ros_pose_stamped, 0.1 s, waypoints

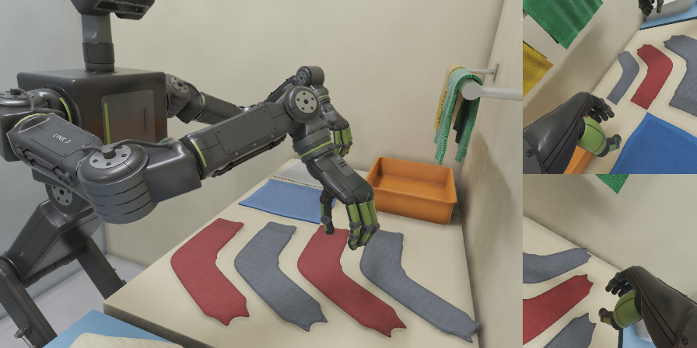R 619 -71 991, -1 -1 -100, 98 -18 -1, 35, tips 15 24 124, 21 72 125, 4 75 125, -12 76 122, -27 78 109. L 480 352 1001, 0 0 -100, -91 43 0, 35, tips 15 -23 124, 21 -72 125, 4 -74 125, -12 -76 122, -27 -78 109. Base. Camera 707 -654 1293, -36 87 -34, 91 40 5
right_pose: {position: {x: 0.6187, y: -0.0708, z: 0.9906}, orientation: {x: 0.769, y: 0.639, z: -0.005, w: 0.000}}
right_gripper: {position: 0.0346}
right_thumb: {thumb_x: 0.0153, thumb_y: 0.0236, thumb_z: 0.1239}
right_index: {index_x: 0.0210, index_y: 0.0720, index_z: 0.1252}
right_middle: {middle_x: 0.0041, middle_y: 0.0746, middle_z: 0.1251}
right_ring: {ring_x: -0.0124, ring_y: 0.0760, ring_z: 0.1218}
right_little: {little_x: -0.0275, little_y: 0.0779, little_z: 0.1094}
left_pose: {position: {x: 0.4799, y: 0.3516, z: 1.0008}, orientation: {x: 0.536, y: -0.844, z: 0.000, w: 0.002}}
left_gripper: {position: 0.0355}
left_thumb: {thumb_x: 0.0155, thumb_y: -0.0227, thumb_z: 0.1236}
left_index: {index_x: 0.0210, index_y: -0.0721, index_z: 0.1252}
left_middle: {middle_x: 0.0041, middle_y: -0.0743, middle_z: 0.1251}
left_ring: {ring_x: -0.0124, ring_y: -0.0762, ring_z: 0.1217}
left_little: {little_x: -0.0274, little_y: -0.0779, little_z: 0.1094}
base: {forward: 0.0000, left: 0.0000, turn_left: 0.000}

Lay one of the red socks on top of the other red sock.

right_pose: {position: {x: 0.6482, y: -0.0583, z: 0.9699}, orientation: {x: 0.806, y: 0.592, z: -0.002, w: 0.004}}
right_gripper: {position: 0.0426}
right_thumb: {thumb_x: 0.0151, thumb_y: 0.0180, thumb_z: 0.1245}
right_index: {index_x: 0.0209, index_y: 0.0750, index_z: 0.1255}
right_middle: {middle_x: 0.0041, middle_y: 0.0758, middle_z: 0.1254}
right_ring: {ring_x: -0.0125, ring_y: 0.0758, ring_z: 0.1217}
right_little: {little_x: -0.0274, little_y: 0.0778, little_z: 0.1095}
left_pose: {position: {x: 0.4940, y: 0.3215, z: 0.9873}, orientation: {x: 0.413, y: -0.911, z: 0.000, w: 0.001}}
left_gripper: {position: 0.0416}
left_thumb: {thumb_x: 0.0152, thumb_y: -0.0183, thumb_z: 0.1243}
left_index: {index_x: 0.0209, index_y: -0.0748, index_z: 0.1257}
left_middle: {middle_x: 0.0041, middle_y: -0.0751, middle_z: 0.1254}
left_ring: {ring_x: -0.0125, ring_y: -0.0760, ring_z: 0.1217}
left_little: {little_x: -0.0274, little_y: -0.0778, little_z: 0.1094}
base: {forward: -0.0003, left: -0.0004, turn_left: 0.000}
